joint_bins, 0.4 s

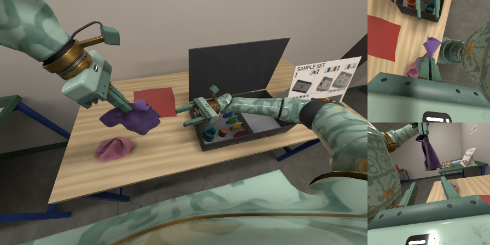R joints 60 48 -86 90 -24 73 -139, 399 -81 236, -21 97 12, 98 22 -1, 60. L joints 116 41 -94 120 -91 84 -38, 374 79 365, 0 -34 -94, -100 2 -1, 4. Torso joints 380. Base. Head -14 55. Camera 122 -17 606, 56 -14 -82, -24 -97 0

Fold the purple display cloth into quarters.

131 116 127 109 118 149 122 138 128 128 128 128 128 128 128 0 128 128 128 128 128 128
